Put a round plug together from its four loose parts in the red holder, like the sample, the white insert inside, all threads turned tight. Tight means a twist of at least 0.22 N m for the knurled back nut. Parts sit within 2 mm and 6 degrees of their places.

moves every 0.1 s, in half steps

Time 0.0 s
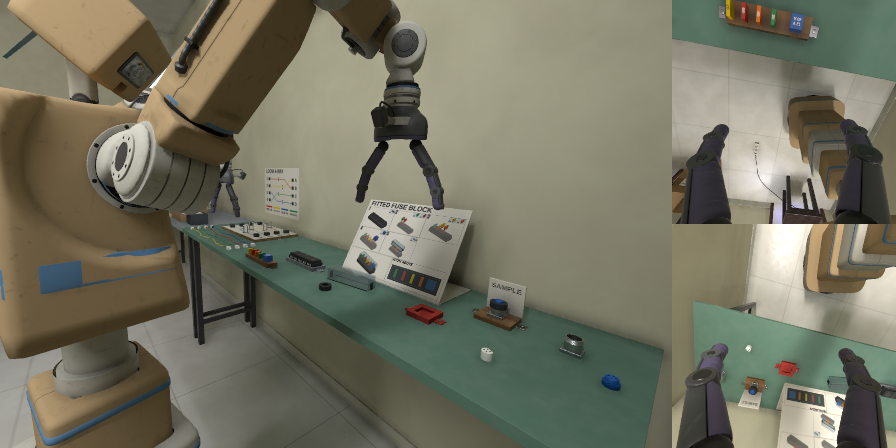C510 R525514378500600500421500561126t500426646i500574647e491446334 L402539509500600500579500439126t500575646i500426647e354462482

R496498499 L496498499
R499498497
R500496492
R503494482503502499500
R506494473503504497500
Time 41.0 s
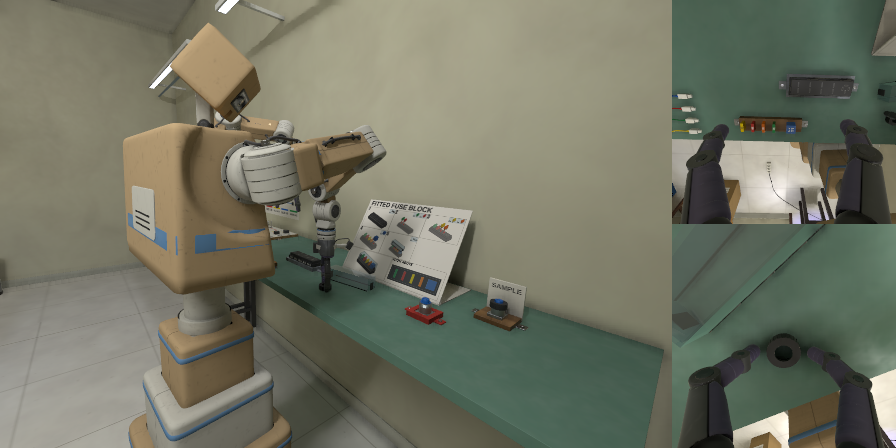C510 R492591477500600500515500401055t500464646i500535647e514489438 L449539557500600500570500428126t500575646i500426647e398462536

hold
hold
Rt500512500i500488500
hold
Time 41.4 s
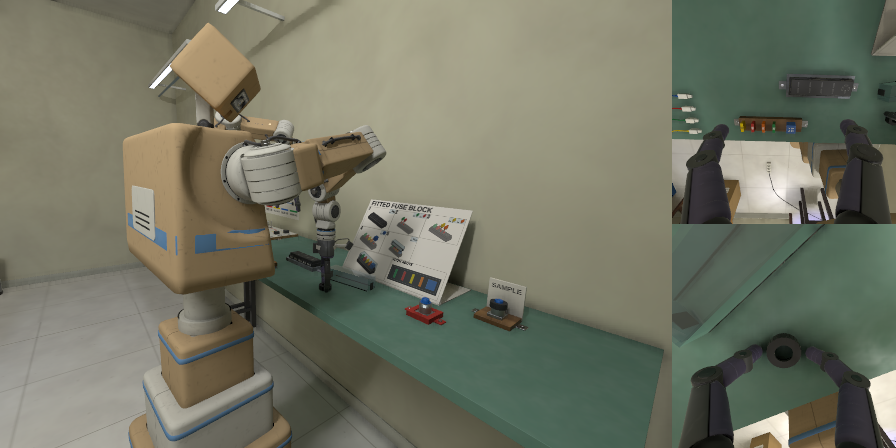C510 R492591477500600500515500401044t500470646i500530647e514489438 L449539557500600500570500428126t500575646i500426647e398462536

Rt500508500i500492500
Rt500504499i500493498
Rt500508498i500487496
Rt500513496i500480493
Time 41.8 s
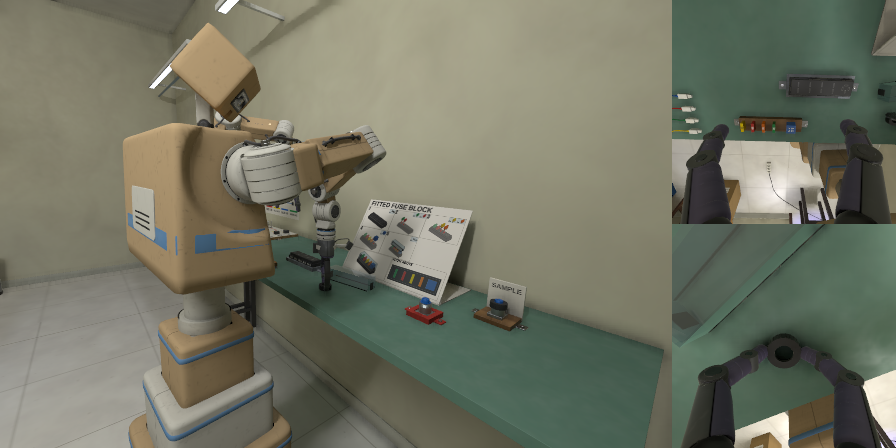C510 R492591477500600500515500401035t500474646i500525646e514489438 L449539557500600500570500428126t500575646i500426647e398462536

R505492495500496500500
R512478488500490500500t500514496i500481494
R534466475500480500500
R562460455500468500500
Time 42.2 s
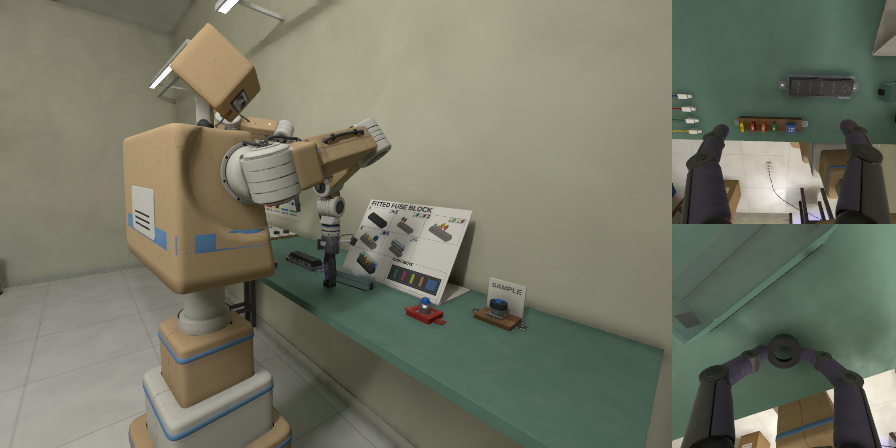C510 R495588475500600500523500403034t500475646i500525646e516486435 L449539557500600500569500428126t500575646i500426647e398462536

R585462441500458500500e545456432
R596468434500454500500e549466423
R600472431500452500500e556490414
R603478430498452500500e557508412
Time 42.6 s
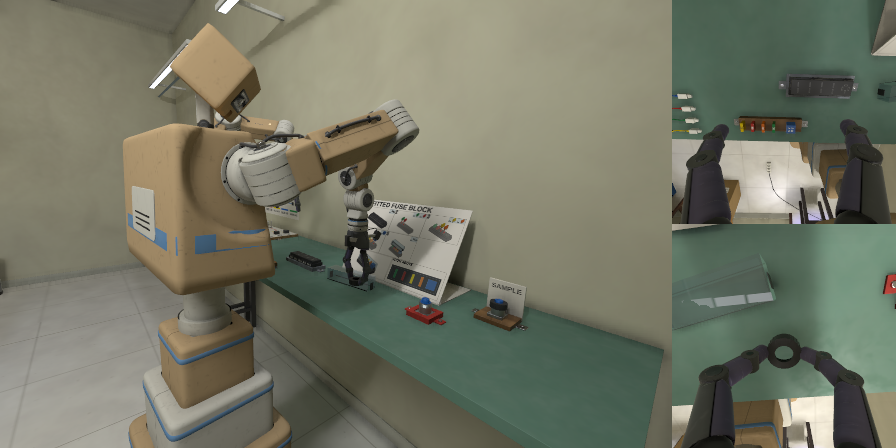C510 R515581462500600501553501415034t500475646i500525646e528479418 L449539557500600500570500428126t500575646i500426647e398462536

R605482428498452500500e551516411
R605484428498452500500e542522416
R605486430498452500500e533524422
R605488428500450498500e523520431
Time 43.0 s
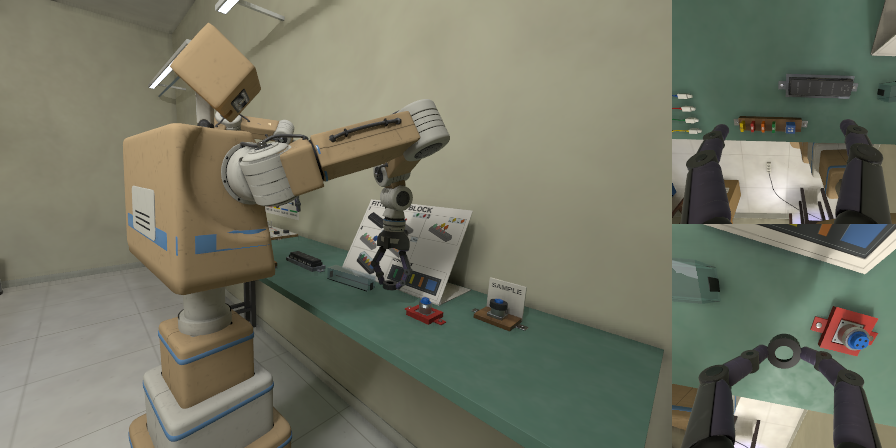C510 R541578445499600500582501442034t500475646i500525646e537483398 L449539557500600500570500428126t500575646i500426647e398462536

R598492433500454498500
R582496444498460498500
R564500458498468498500
R541502472500478498500
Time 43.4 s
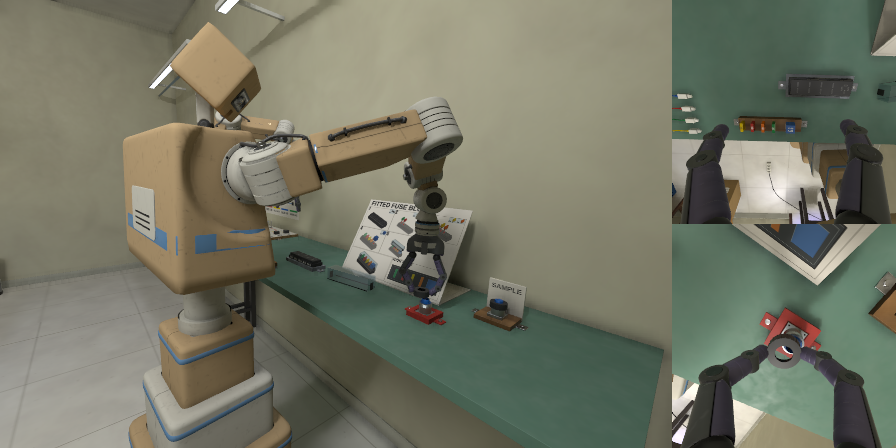C510 R558578435499600500594501466034t500475646i500525646e539484389 L449539557500600500570500428126t500575646i500426647e398462536

R521502485500488498500
hold
hold
hold
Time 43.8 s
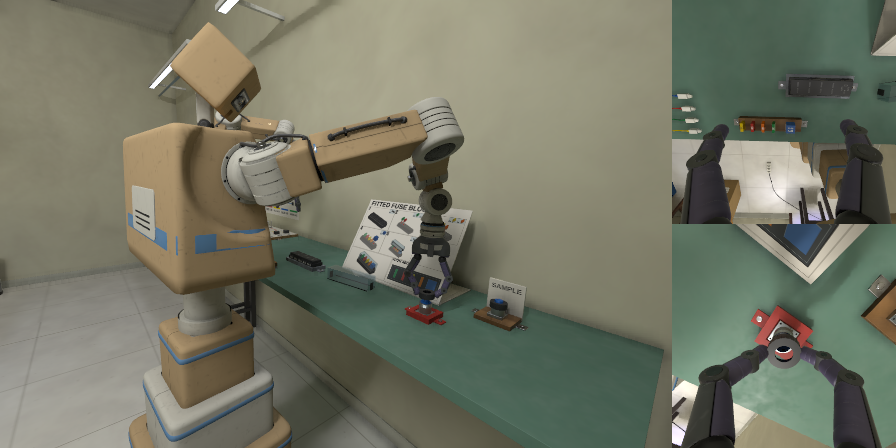C510 R559578433500600500595500469034t500475646i500525646e540484387 L449539557500600500570500428126t500575646i500426647e398462536

hold
hold
R496496501
hold
R496496501
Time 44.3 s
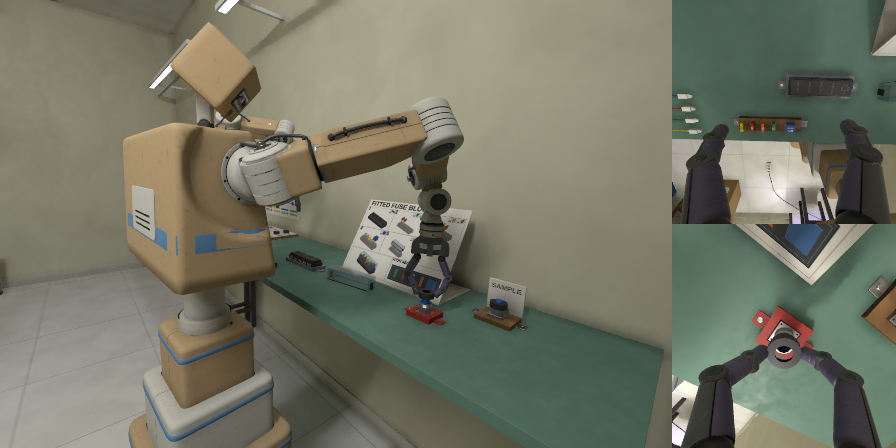C510 R559578434500600500595500469034t500475646i500525646e540484388 L449539557500600500570500428126t500575646i500426647e398462536

hold
hold
R496500497
R496504497
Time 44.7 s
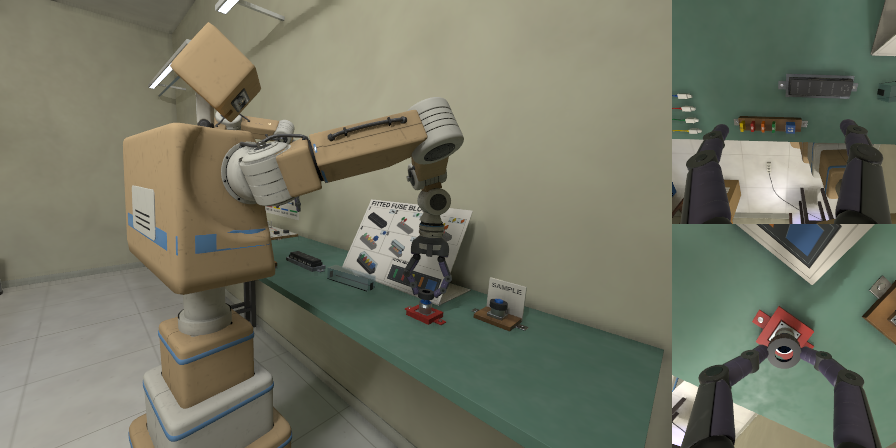C510 R559579434500600500595500469034t500475646i500525646e540484388 L449539557500600500570500428126t500575646i500426647e398462536

R498508498
R498508500
R498508500
R496508499
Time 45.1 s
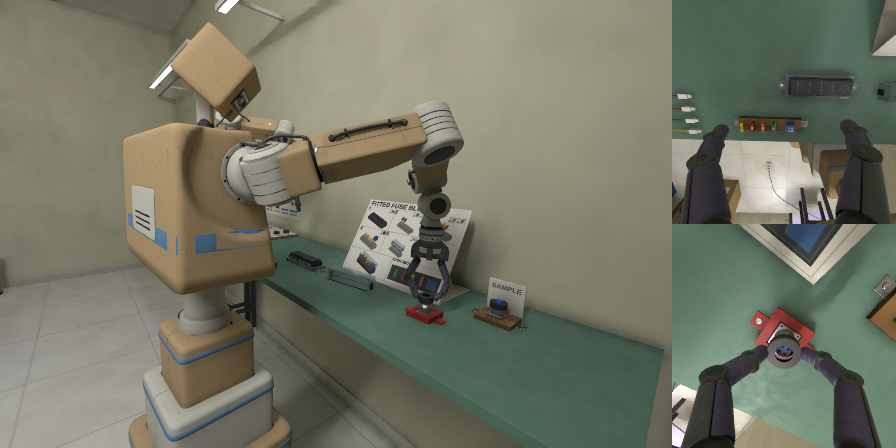C510 R559581434500600500595500469034t500475646i500525646e540486388 L449539557500600500570500428126t500575646i500426647e398462536

R496506499
R496504499
R498504500
R498504500
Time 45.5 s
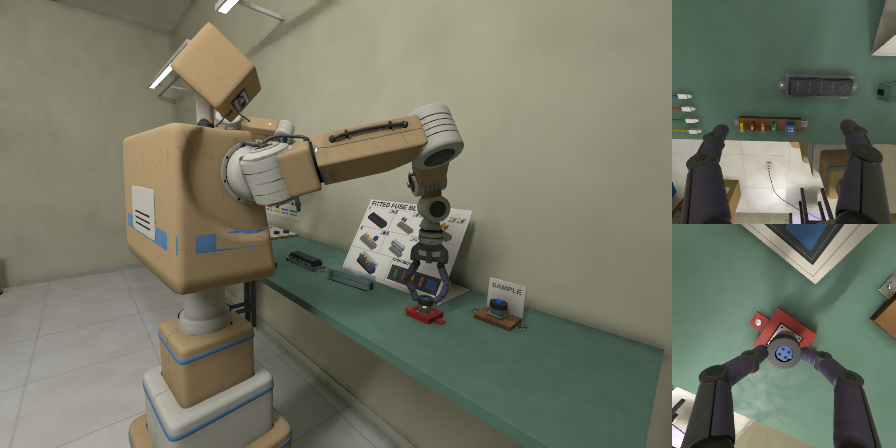C510 R559583434500600500595500469034t500475646i500525646e540487388 L449539557500600500570500428126t500575646i500426647e398462536

R498504500
R498502498
hold
hold
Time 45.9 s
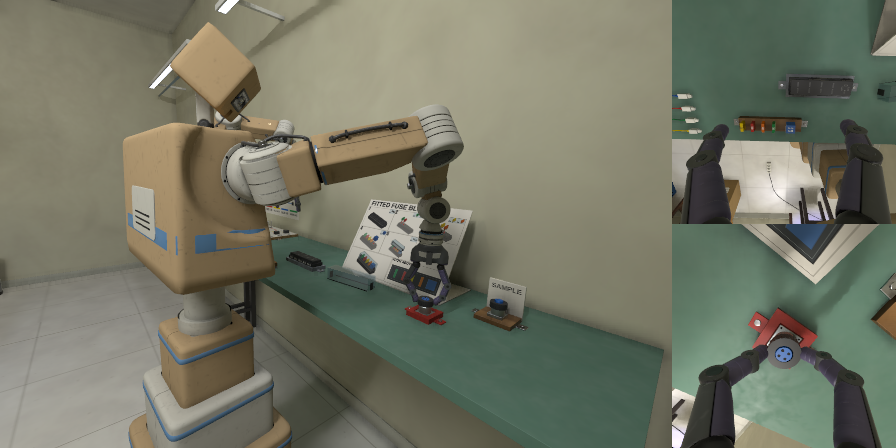C510 R559584434500600500595500469034t500475646i500525646e540487389 L449539557500600500570500428126t500575646i500426647e398462536

R496500499500550500500e504520501
R496500499500600500500
R496500497500620500500
R498500498500622500500
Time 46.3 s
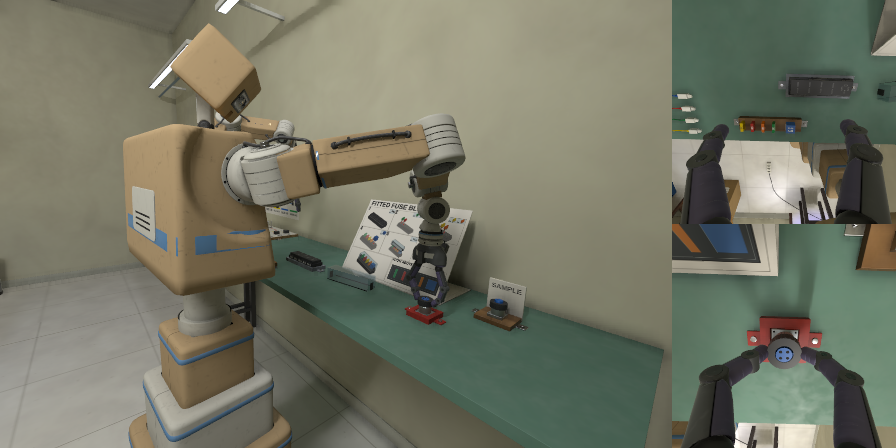C510 R559584434500600501555500416034t500475646i500525646e541491387 L449539557500600500570500428126t500575646i500426647e398462536

R498498498500620500500
R496500497500620500500e501510506
R496500497500622500500
R496498497500620502500
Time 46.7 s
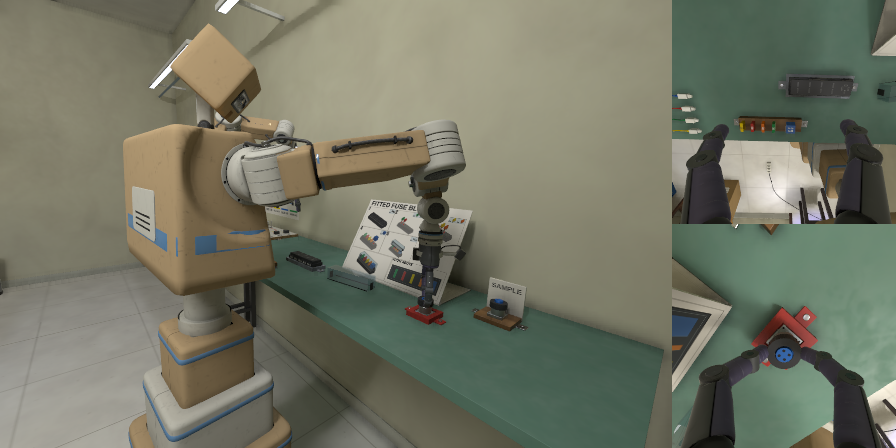C510 R559584434501600501470501404034t500475646i500525646e542493386 L449539557500600500570500428126t500575646i500426647e398462536

R496500497500622502500e501508508
R496500497500622500500e498496510
R496498497498620500500
R496498497500622502500e501504508
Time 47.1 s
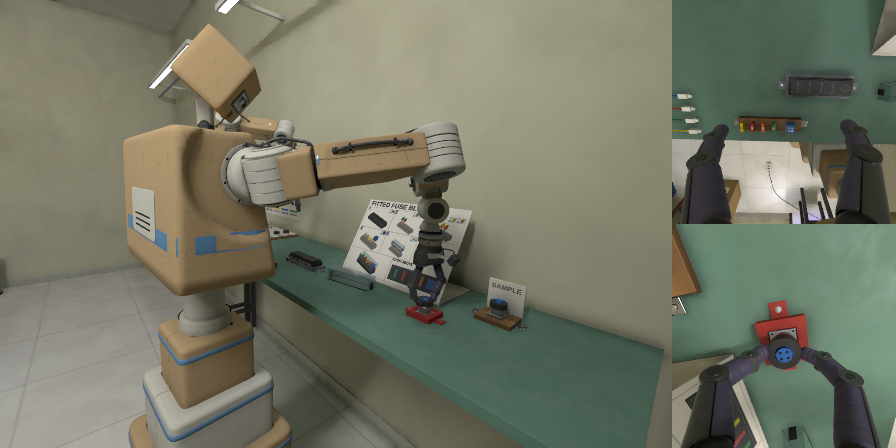C510 R559584434500600500407500463034t500475646i500525646e542494386 L449539557500600500570500428126t500575646i500426647e398462536

R496500497500620502500
R496500499500622500500e498498512
R496500499500620500500
R496498497500620500500e498500510
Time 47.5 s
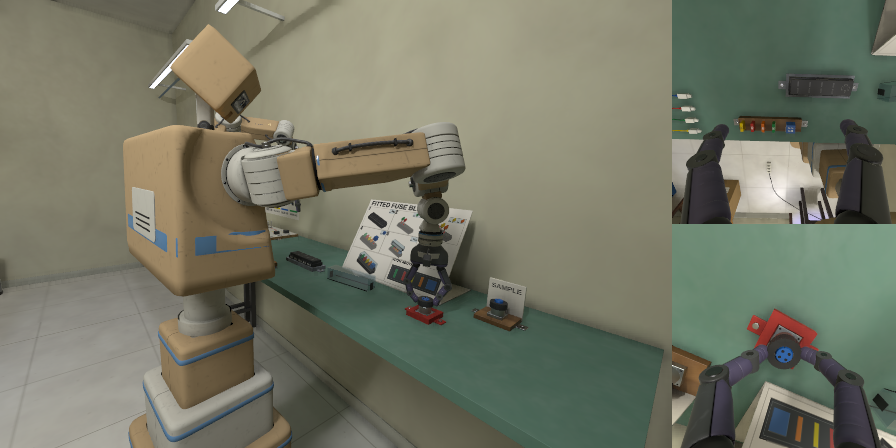C510 R559584434500600500413500550034t500475646i500525646e542494386 L449539557500600500569500428126t500575646i500426647e398463536

R496498497500620502500
R496500499500618500500e501506508
R496500499500622500500e501502506
R496498499500620500500
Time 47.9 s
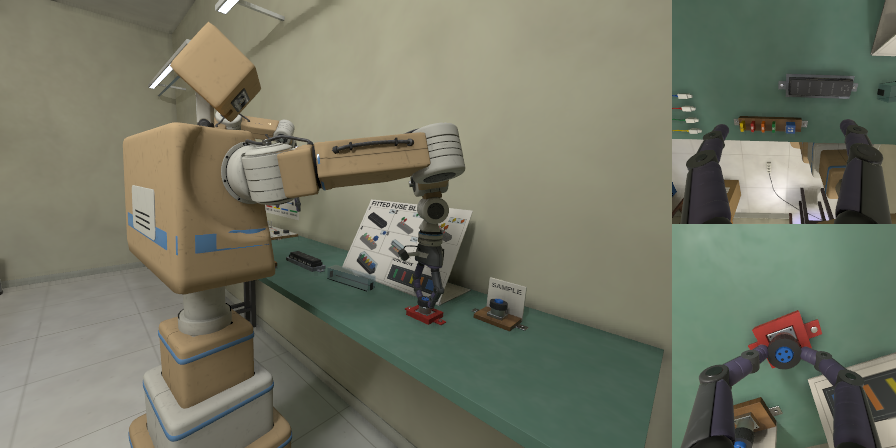C510 R559584434500600500483500599034t500475646i500525646e542494386 L449539557500600500570500428126t500575646i500426647e398462536

R496500499500620500500e498496510
R498500500502622500500
R496498499502620500500e499500504
R496498497500620500500
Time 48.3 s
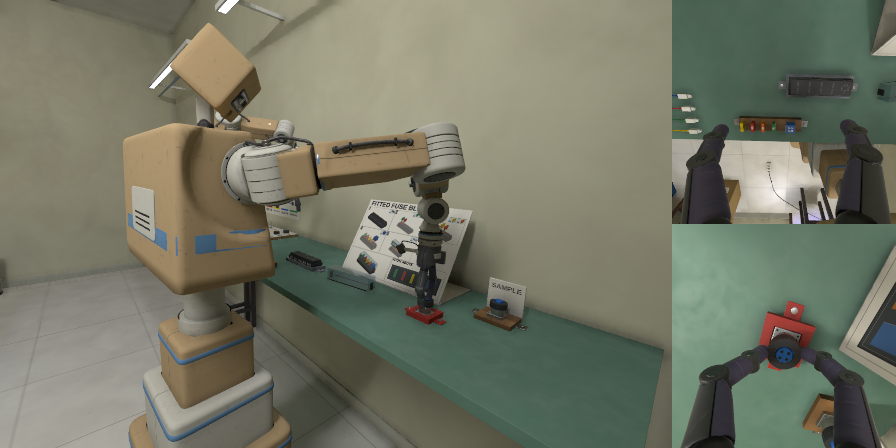C510 R559584434500600500558500582034t500475646i500525646e542494386 L449539557500600500570500428126t500575646i500426647e398462536

R498498500500620500500e501508504
R498500500500614500500
R498498500500572500500
hold
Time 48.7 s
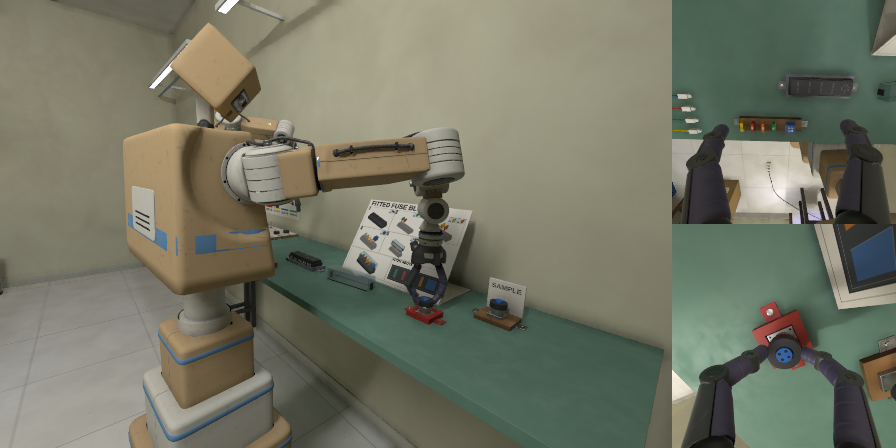C510 R559584434500600500598500520034t500475646i500525646e542496386 L449539557500600500570500428126t500575646i500426647e398462536

R496500497502504500500
Rt500514495i500481495
hold
R498498500t500510497i500486497
Rt500503499i500495499
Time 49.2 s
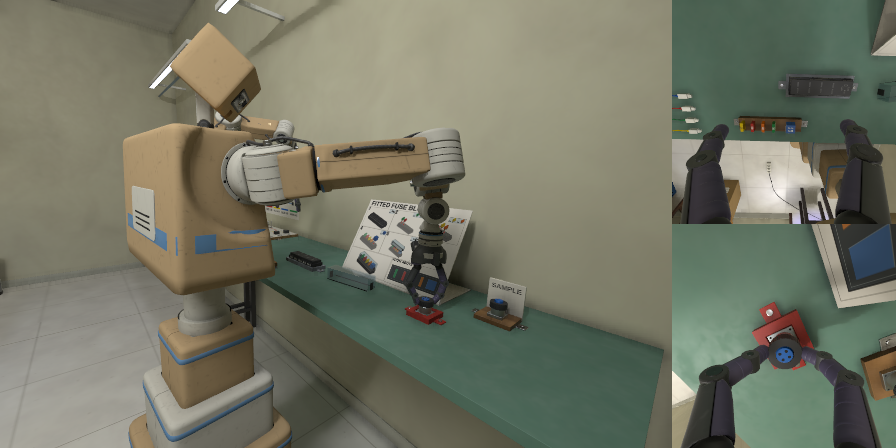C510 R559584434500600500598500519036t500475646i500526647e542496386 L449539557500600500570500428126t500575646i500426647e398462536

Rt500498501i500501500
Rt500497500i500503499
Rt500495500i500504500
Rt500494500i500505500
Rt500496500i500503500
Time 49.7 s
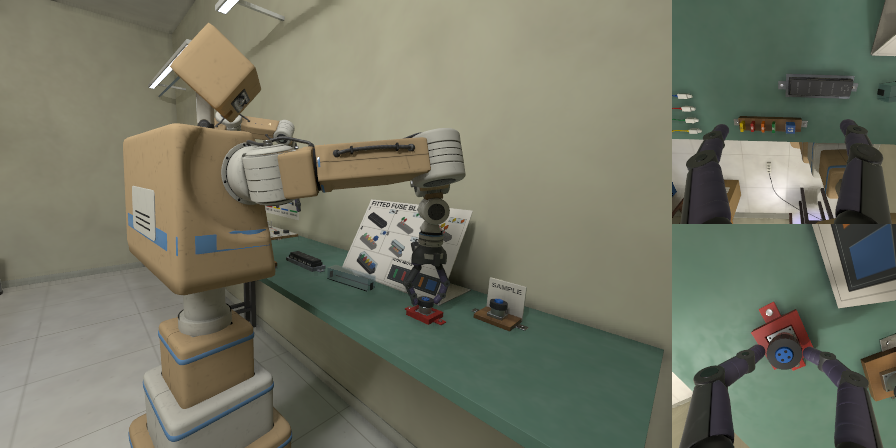C510 R559584434500600500598500520046t500469646i500531646e542496386 L449539557500600500569500428126t500575646i500426647e398462536

hold
R496496499500492500500
R496496499500450500500
R498498500500404498500e498488510
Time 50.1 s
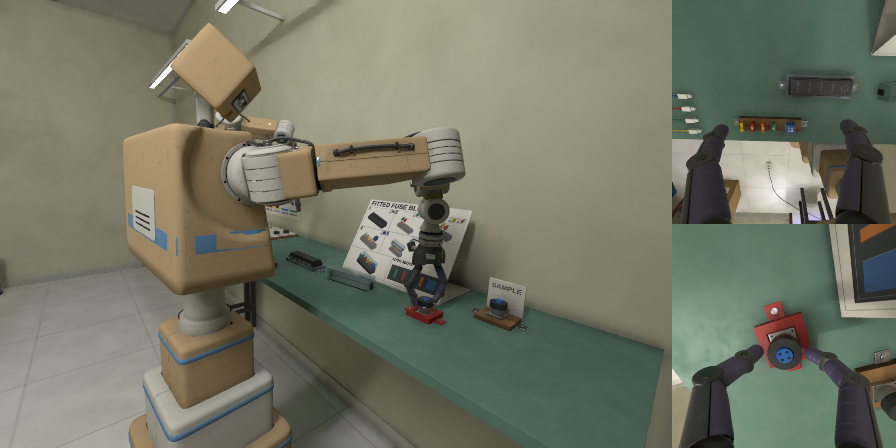C510 R559584434499600500590500543047t500468646i500532646e542496386 L449539557500600500570500428126t500575646i500426647e398462536

R498498498500384498500
R496496499500378500500
R496496499500378500500e496484513
R498496500500378500500
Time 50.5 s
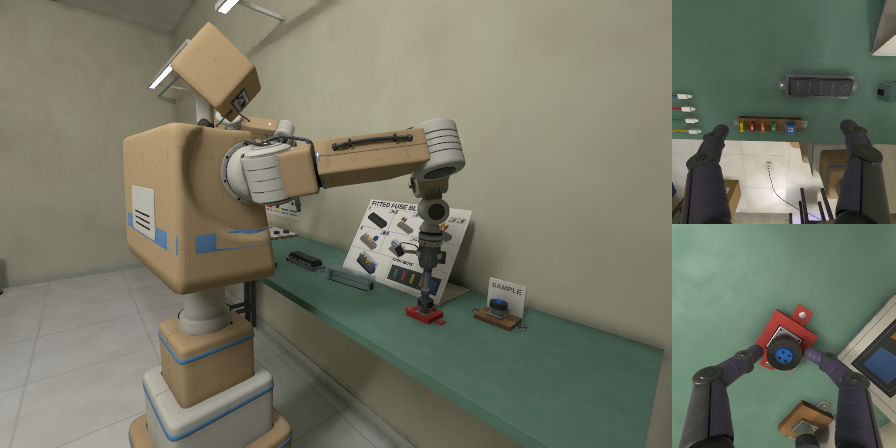C510 R559584434500600500523500597047t500468646i500532646e542493387 L449539557500600500570500428126t500575646i500426647e398462536

R498496498500380498500
R498498500500380498500
R496498497500378500500
R498496500500378500500e501506506
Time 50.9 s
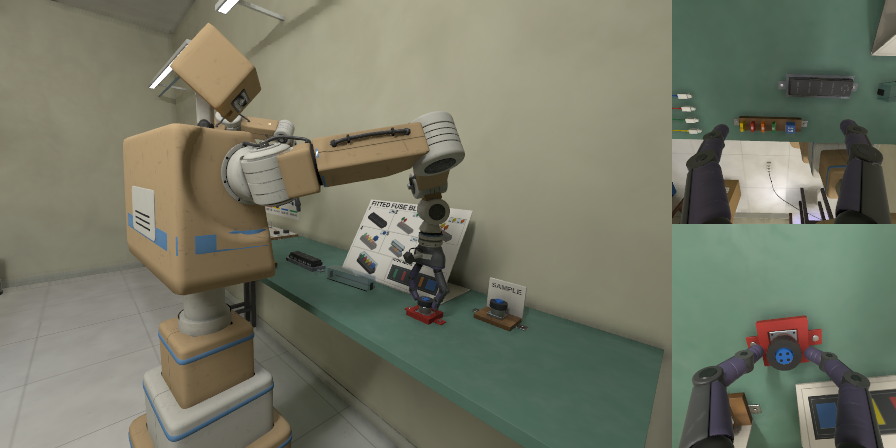C510 R559584434500600500439500579047t500468646i500532646e541490388 L449539557500600500570500428126t500575646i500426647e398462536

R498496500500378500500
R498498498500378500500e501508506
R496498499500380498500
R496498499500378498500
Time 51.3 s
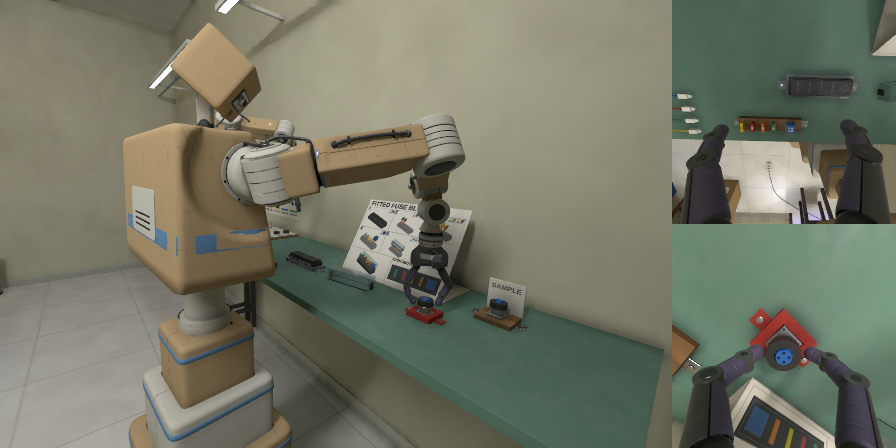C510 R559584433500600500401500513047t500468646i500532646e541491387 L449539557500600500570500428126t500575646i500426647e398462536

R498496500500380498500e498498510
R498496500500380500500e501506506
R498498498500380500500
R498498500500376498500e501506504
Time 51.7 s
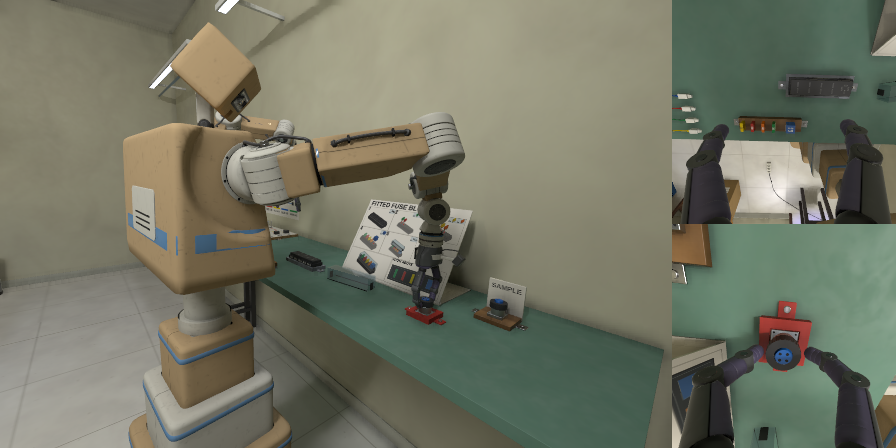C510 R559584433500600500428500431047t500468646i500532646e541490388 L449539557500600500570500428126t500575646i500426647e398462536

R496496499500378498500
R496496499500378500500e501506506
R498496500500378500500
R498498500500388500500e499502506
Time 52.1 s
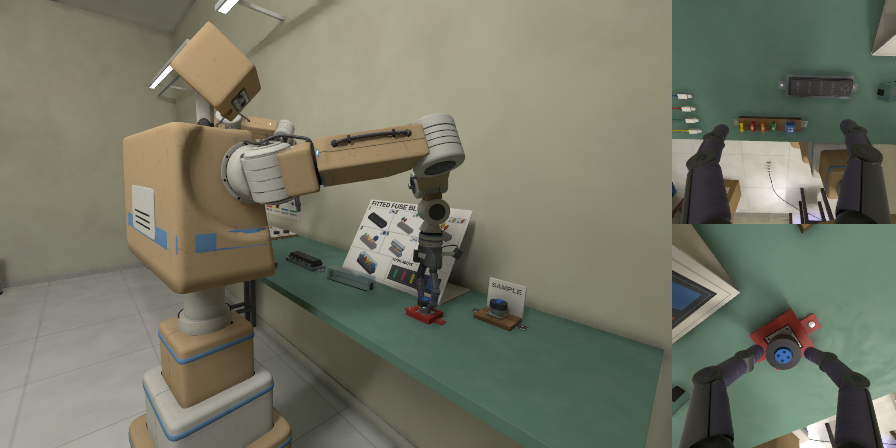C510 R559584434500600500518500402047t500468646i500532646e541491388 L449539557500600500570500428126t500575646i500426647e398462536

R496498499500428500500
R496498499500472500500
R498496500
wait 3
Rt500505500i500496500
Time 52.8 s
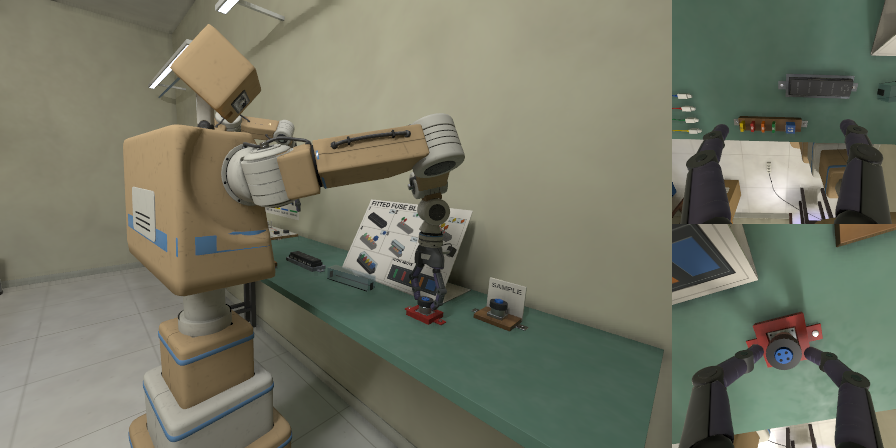C510 R559585434500600500540500408047t500468646i500532646e541491388 L449539557500600500570500428126t500575646i500426647e398462536

R498496500
Rt500505500i500496500
Rt500505500i500496500
Rt500500501i500496500
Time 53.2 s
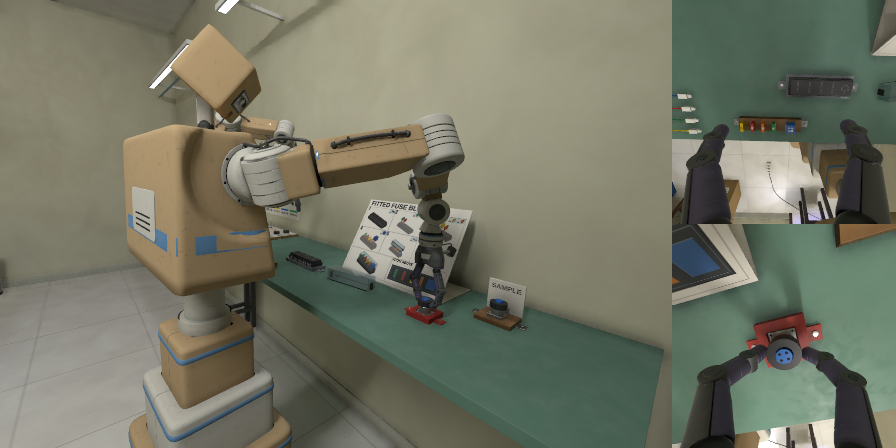C510 R559585434500600500539500408038t500473646i500528646e541491388 L449539557500600500570500428126t500575646i500426647e398462536

Rt500499500i500499500
Rt500505499i500494499
Rt500511496i500487496
Rt500515495i500481494
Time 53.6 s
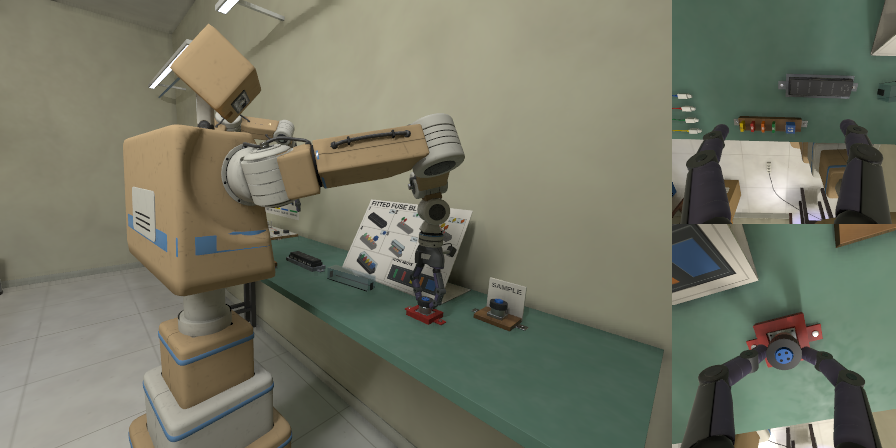C510 R559584434500600500539500408036t500474646i500526646e541491388 L449539557500600500570500428126t500575646i500426647e398462536

Rt500513496
R496496499500526498500t500513496i500480494
R496498499500574498500
R498498498500608500500
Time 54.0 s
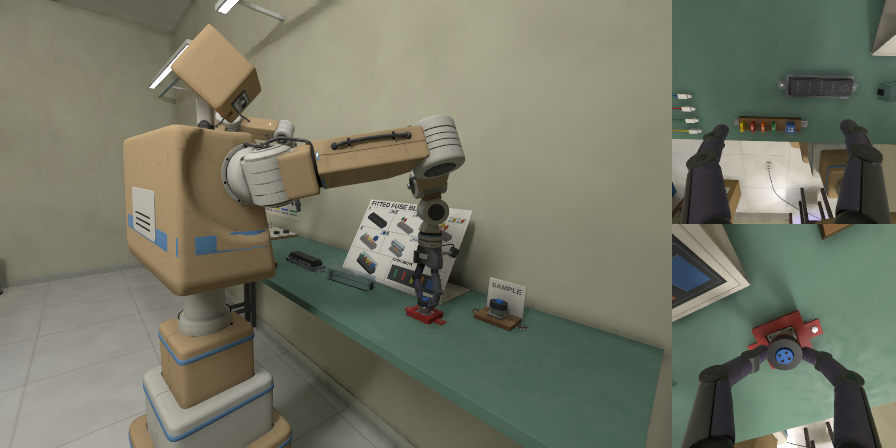C510 R559585434500600500516500401034t500475645i500526646e541492387 L449539557500600500570500428126t500575646i500426647e398462536

R498498498500620500500
R496498499500622500500
R496498499500624500500e501506506
R496498497500622500500
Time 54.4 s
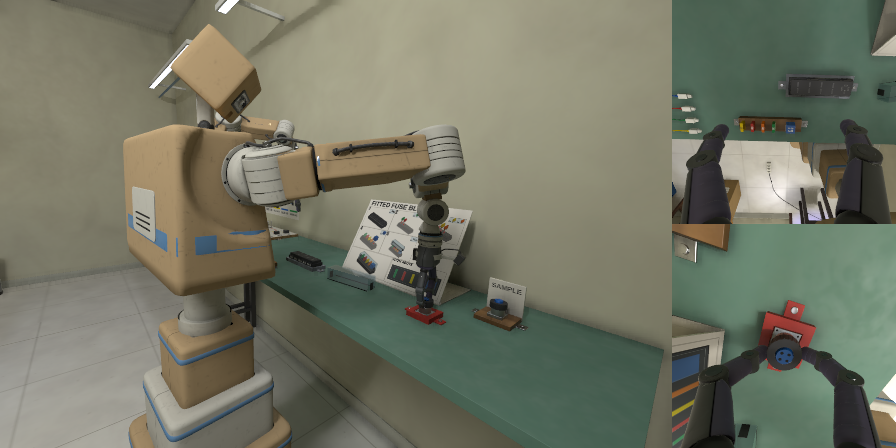C510 R559585434500600500433500425034t500475646i500525646e542495386 L449539557500600500570500428126t500575646i500426647e398462536

R496498497500620500500e499496508
R498498500500622500500
R498498500500622500500e501504506
R496498499500622500500e501502504
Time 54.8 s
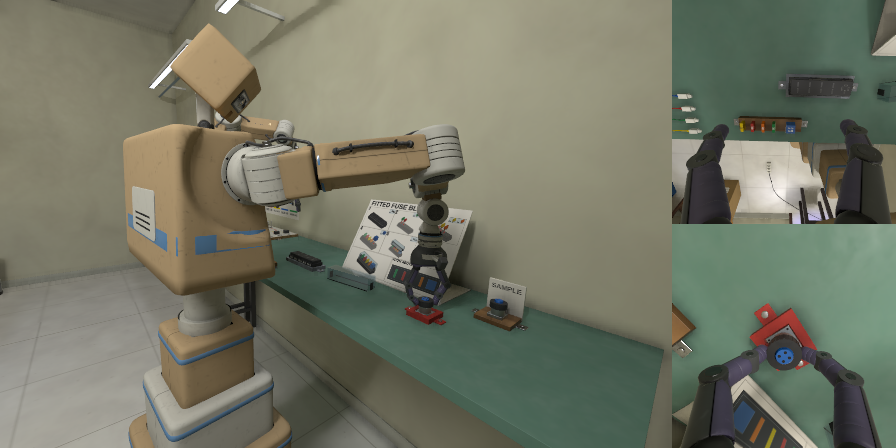C510 R559585434501600500400501493034t500475646i500525646e542495387 L449539557500600500570500428126t500575646i500426647e398462536

R496498497500622500500e498498510
R496498499500622500500
R496498499500622500500e501504504
R498498498502620500500e499496508
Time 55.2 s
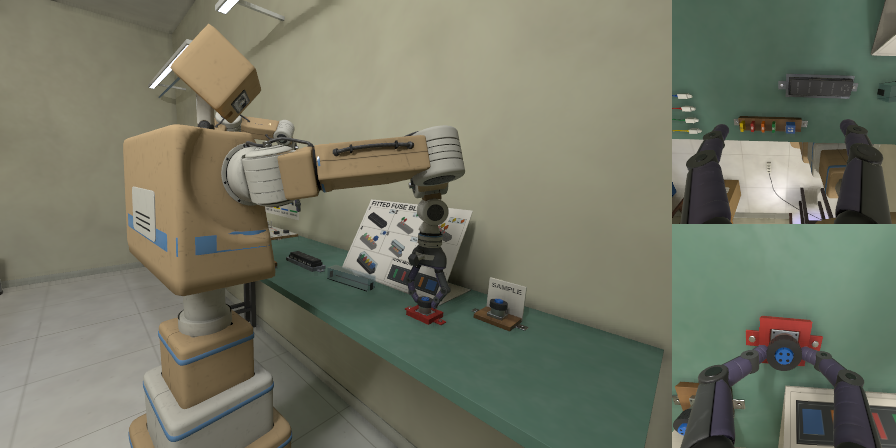C510 R559585434500600500441500581034t500475646i500525646e542495387 L449539557500600500570500428126t500575646i500426647e398462536

R498498500502622500500
R496498499500622500500e498500510
R496498499500622502500
R496498499500622500500e499498508
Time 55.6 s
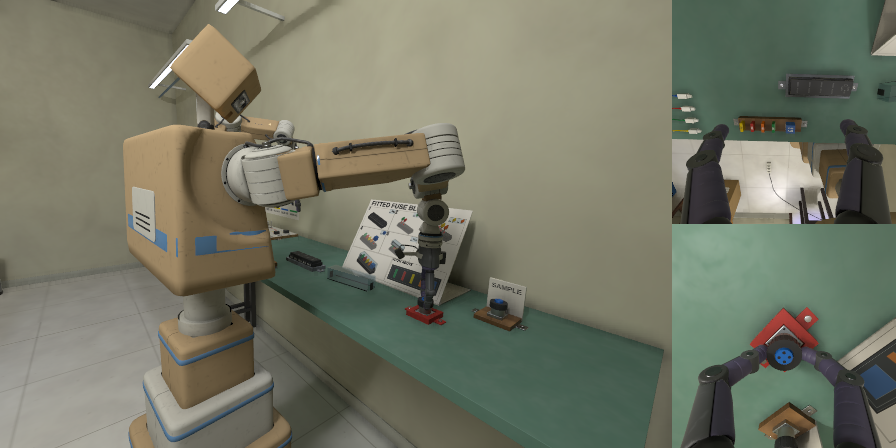C510 R559585434500600500526500597034t500475646i500525646e542495387 L449539557500600500569500428126t500575646i500426647e398463536

R498498500500624500500
R496498499500620500500
R496498499500620500500e504514499
R498498500500594500500
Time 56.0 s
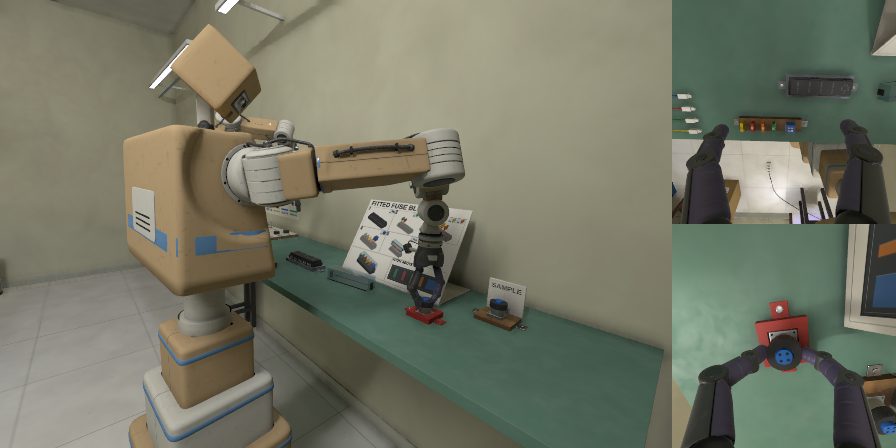C510 R559585434500600500592500539034t500475646i500525646e542497386 L449539557500600500570500428126t500575646i500426647e398462536

R498498500500546500500
hold
hold
hold
Rt500507498i500490497
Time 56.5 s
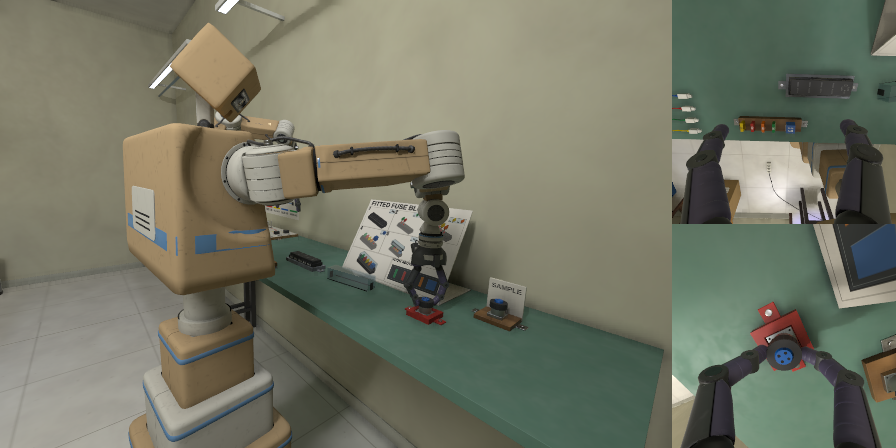C510 R559585434500600500598500520036t500474646i500526646e542497386 L449539557500600500570500428126t500575646i500426647e398462536

Rt500501500i500499500
Rt500498500i500502500
Rt500496500i500504500
Rt500496500i500504500
hold
Rt500498500i500502500
hold
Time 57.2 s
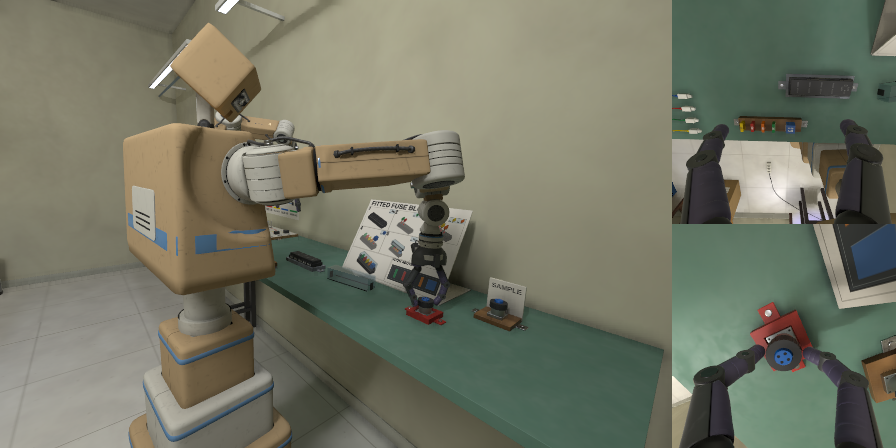C510 R559585434500600500598500520045t500469646i500530646e542497386 L449539557500600500570500428126t500575646i500426647e398462536

R496496499500474500500t500499500
R496496499500426500500i500501500
R496496499500390500500e499486506
R498496500500380500500
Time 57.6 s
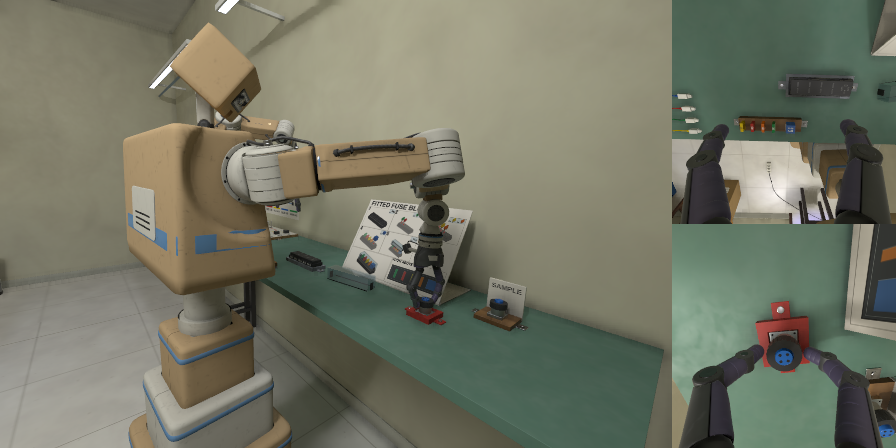C510 R559585434500600500585500552046t500469646i500531646e542496387 L449539557500600500570500428126t500575646i500426647e398462536

R498496500500378500500
R498496498500378500500e496482510
R498496498500380500500
R498496500500380500500
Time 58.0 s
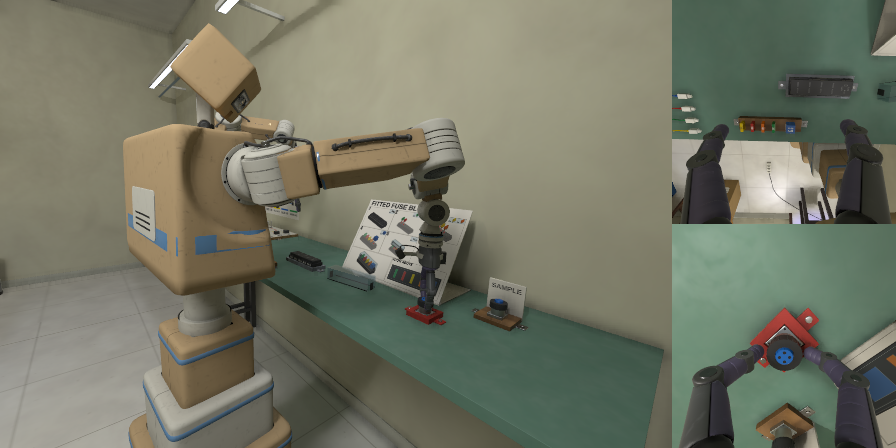C510 R559585434500600500512500599046t500468646i500531646e541492388 L449539557500600500569500428126t500575646i500426647e398462536

R496496501502380500500
R496496499500378500500
R498496498500378498500e502506502
R498496500500376498500
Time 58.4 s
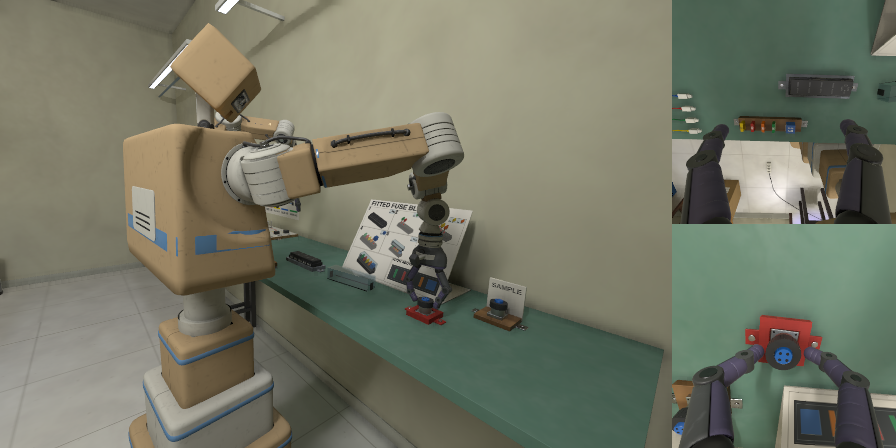C510 R559585434500600500423500564046t500468646i500531646e541491388 L449539557500600500570500428126t500575646i500426647e398462536

R496498497500378500500
R496498499500380500500e499498508
R498496500500378500500e501508504
R498496500500380500500
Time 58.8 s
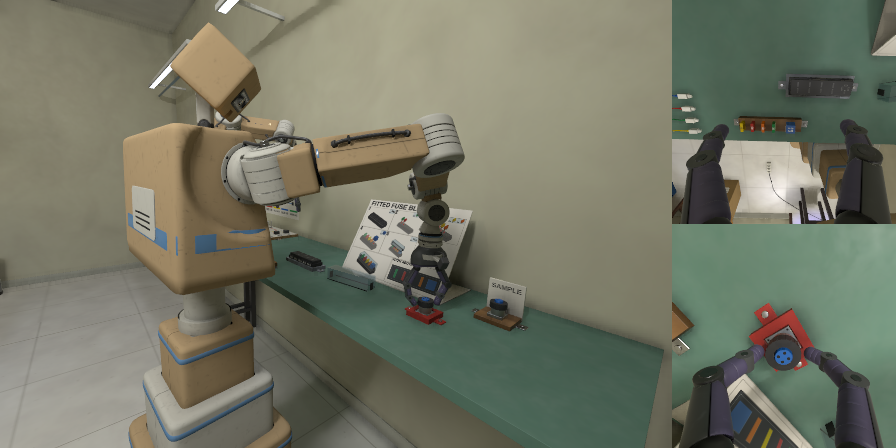C510 R559585434500600500402500479046t500468646i500531646e541491388 L449539557500600500570500428126t500575646i500426647e398462536

R498496500500380498500e499500506
R496496499500376498500
R496496497500378500500e499502504
R498496500500378500500
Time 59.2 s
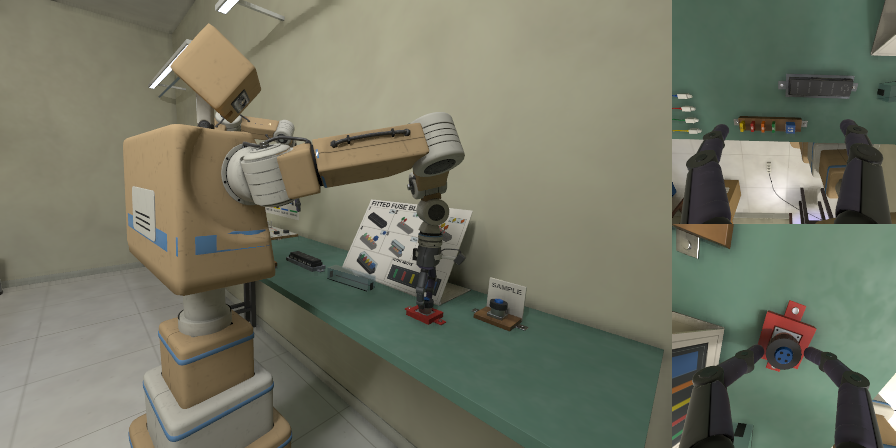C510 R559585434500600500455500411046t500468646i500531646e541491388 L449539557500600500569500428126t500575646i500426647e398462536

R498498498500380500500e501506504
R498496500500378500500
R496498497500406500500
R498496500500454498500
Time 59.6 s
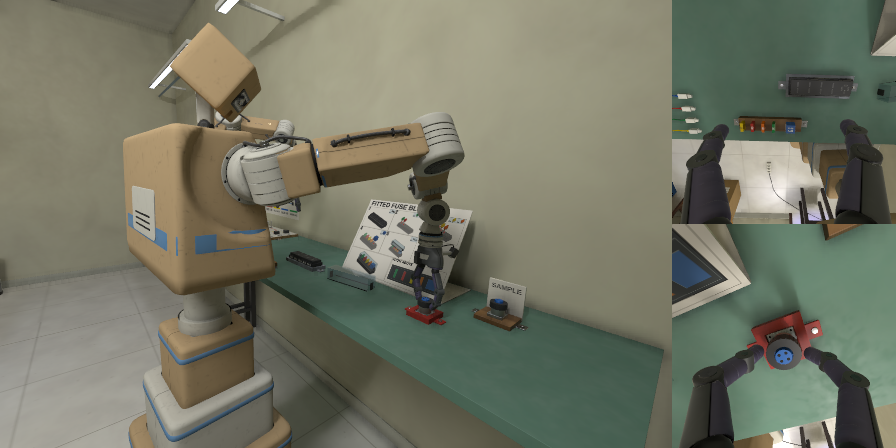C510 R559585434500600500535500406046t500468646i500531646e541490388 L449539557500600500570500428126t500575646i500426647e398462536

R498496500500488498500
hold
hold
Rt500505500i500496500
hold
